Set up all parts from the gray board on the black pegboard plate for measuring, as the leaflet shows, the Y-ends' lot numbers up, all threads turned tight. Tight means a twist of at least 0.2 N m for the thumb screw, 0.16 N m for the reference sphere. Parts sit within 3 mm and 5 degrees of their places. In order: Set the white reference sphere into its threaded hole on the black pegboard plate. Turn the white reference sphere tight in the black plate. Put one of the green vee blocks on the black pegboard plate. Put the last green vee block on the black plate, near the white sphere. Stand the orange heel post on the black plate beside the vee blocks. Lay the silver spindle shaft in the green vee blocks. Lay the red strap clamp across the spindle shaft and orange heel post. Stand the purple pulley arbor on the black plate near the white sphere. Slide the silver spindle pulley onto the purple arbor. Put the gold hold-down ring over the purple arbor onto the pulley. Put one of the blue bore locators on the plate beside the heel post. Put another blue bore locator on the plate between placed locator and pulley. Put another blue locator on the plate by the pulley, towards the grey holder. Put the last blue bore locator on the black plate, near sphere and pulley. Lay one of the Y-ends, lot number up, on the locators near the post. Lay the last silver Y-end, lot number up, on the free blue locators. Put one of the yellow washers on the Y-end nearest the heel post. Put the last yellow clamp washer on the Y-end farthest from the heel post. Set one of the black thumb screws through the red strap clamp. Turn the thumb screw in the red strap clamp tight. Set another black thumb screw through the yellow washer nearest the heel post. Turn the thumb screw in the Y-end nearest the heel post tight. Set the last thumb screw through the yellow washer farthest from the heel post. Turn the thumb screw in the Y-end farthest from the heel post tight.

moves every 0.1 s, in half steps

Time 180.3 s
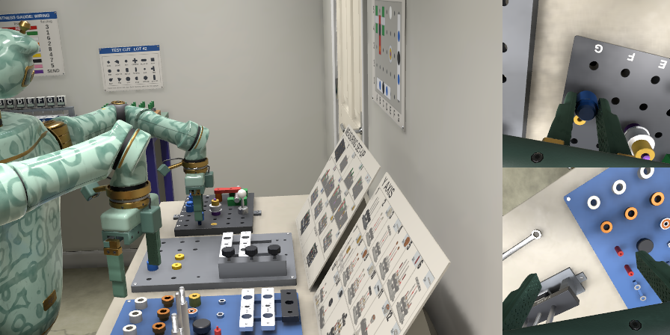C516 R442612487500600500532500595110e392563435 L454646648500600500503500600024e398582693

L500502500
L499500502
L497500501
hold
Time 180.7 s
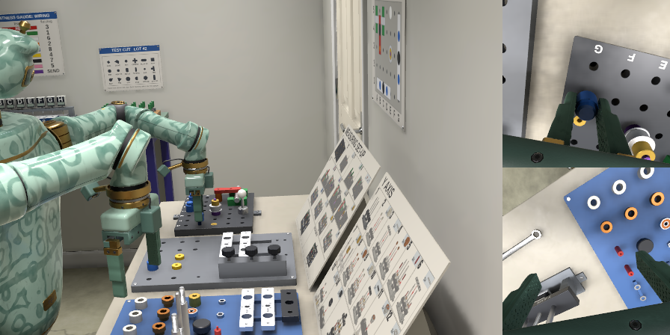C516 R442612487500600500532500595110e392563435 L454646648500600500503500600024e398583693

L498502499
L500504500
L499508502
L499510502
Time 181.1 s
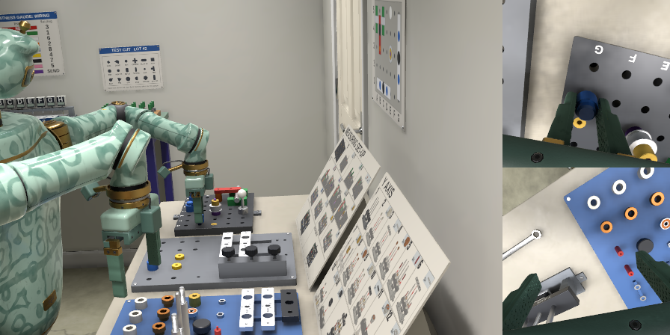C516 R442612487500600500532500595110e392563435 L454647648500600500503500600024e398583693

L498512499
L500512500
L500508500
hold
hold
